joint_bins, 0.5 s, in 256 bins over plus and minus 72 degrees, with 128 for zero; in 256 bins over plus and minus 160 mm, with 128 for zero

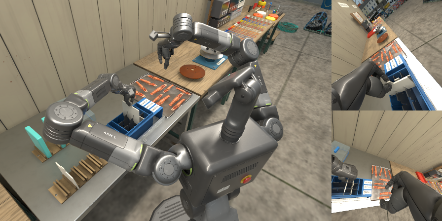R joints 128 7 -78 80 -92 102 -107, 433 52 1309, 0 0 -100, 100 0 0, 19, tips 15 23 124, 15 71 125, 7 44 75, -10 40 66, -21 39 59. L joints -48 128 48 103 126 -41 -22, 482 199 1078, 2 -4 -100, -59 81 -4, 0, tips 15 -37 124, 17 -51 125, 6 -45 63, -10 -43 56, -22 -42 51. Torso joints 314. Base. Camera -274 393 1753, 65 -35 -68, -41 -91 7

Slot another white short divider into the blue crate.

128 128 128 128 128 128 128 51 128 128 128 128 128 128 128 128 128 128 128 128 128 128 128 115 129 121 131 118 147 129 0 128 128 128 128 128 128 128 128 128 128 128 128 128 128 128 128 128 128 128
